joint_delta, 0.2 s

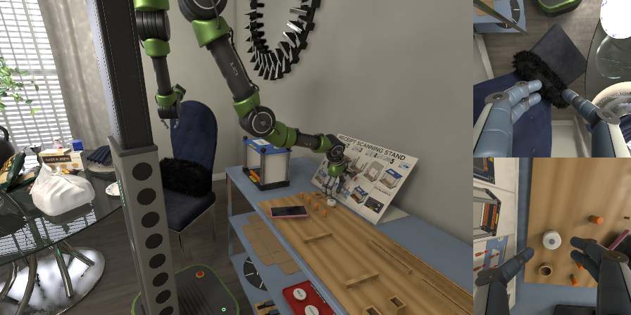R joints 17 20 55 16 -40 154, 603 -362 80, -5 0 -100, -100 0 5, 56, tips 0 -37 145, 12 36 147, -12 36 147. L joints 59 12 95 -42 -109 -94, 248 638 254, 0 0 -100, -93 37 0, 32, tips 0 25 145, 12 -24 146, -12 -25 147. Torso joints 831. Base. Camera -256 -867 582, 53 77 -34, 82 -57 -2

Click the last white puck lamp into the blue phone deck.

R501507470505525491499t500500500i500500499m500500499 L500500500500500500501t500500500i500500500m500499500 B500500500
